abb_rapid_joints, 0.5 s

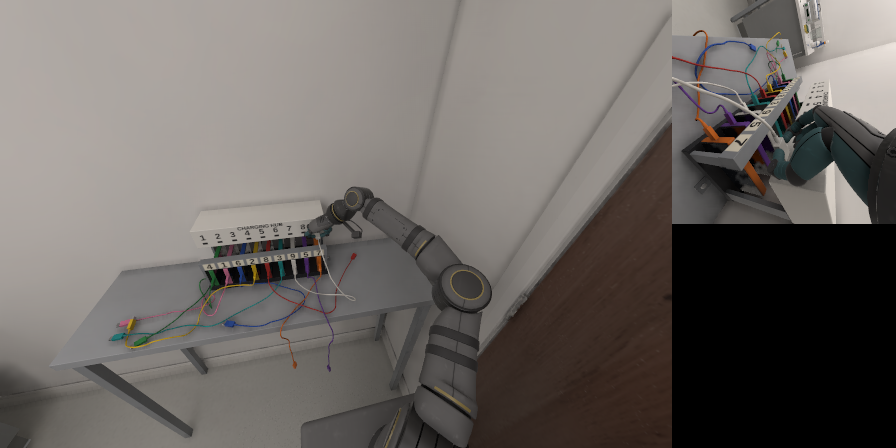R joints 48 68 95 75 -46 60 -73, 599 83 1034, 45 3 -89, 0 100 3, 5, tips 15 26 90, 15 51 92, 5 37 54. Torso joints 515. Base. Camera 26 140 1503, 79 -17 -59, -21 -98 0
MoveAbsJ [47.6,68.2,95.3,75.1,-45.8,60.5,-73.1], vmax, fine, tool0;
g_MoveTo 5.2;
Set_thumb [14.7,26.0,90.2];
Set_index [15.0,50.7,91.6];
Set_middle [5.4,36.9,54.5];
Set_torso [515.2];
Set_base [0.0,0.0,0.0];

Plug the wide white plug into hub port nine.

MoveAbsJ [46.6,67.8,94.5,73.7,-45.9,60.3,-71.2], vmax, fine, tool0;
g_MoveTo 1.3;
Set_thumb [14.6,28.0,89.3];
Set_index [15.0,47.7,90.6];
Set_middle [5.4,36.9,55.9];
Set_base [-0.1,0.0,0.0];
